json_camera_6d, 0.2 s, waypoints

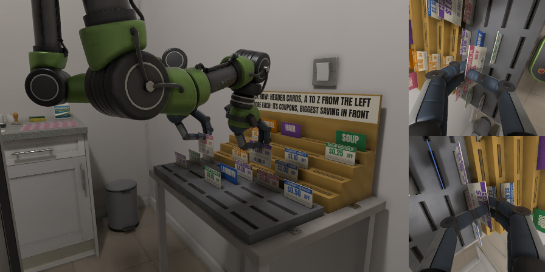R 146 35 770, 39 73 55, 77 -59 24, 0, tips 0 10 136, 12 22 147, -12 23 147. L -8 10 826, 55 77 31, -67 63 -39, 0, tips 0 -8 136, 12 -19 147, -12 -19 147. Base. Camera 305, -1 -98 -20
{"right": {"position": [0.146, 0.035, 0.770], "rotation": [-0.505, -0.330, 0.798, 0.768, -0.594, 0.240], "gripper": 0.000, "thumb": [0.000, 0.010, 0.136], "index": [0.012, 0.022, 0.147], "middle": [-0.012, 0.023, 0.147]}, "left": {"position": [-0.008, 0.010, 0.826], "rotation": [0.498, -0.013, -0.867, -0.667, 0.633, -0.392], "gripper": 0.000, "thumb": [0.000, -0.008, 0.136], "index": [0.012, -0.019, 0.147], "middle": [-0.012, -0.019, 0.147]}, "base": [0.000, 0.000, 0.000]}

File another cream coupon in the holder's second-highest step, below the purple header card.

{"right": {"position": [0.168, 0.009, 0.800], "rotation": [-0.505, -0.331, 0.797, 0.768, -0.595, 0.240], "gripper": 0.000, "thumb": [0.000, 0.008, 0.138], "index": [0.012, 0.018, 0.146], "middle": [-0.012, 0.019, 0.147]}, "left": {"position": [0.015, -0.013, 0.881], "rotation": [0.501, -0.014, -0.865, -0.651, 0.653, -0.387], "gripper": 0.000, "thumb": [0.000, -0.010, 0.135], "index": [0.012, -0.015, 0.146], "middle": [-0.012, -0.015, 0.146]}, "base": [0.000, 0.000, 0.000]}
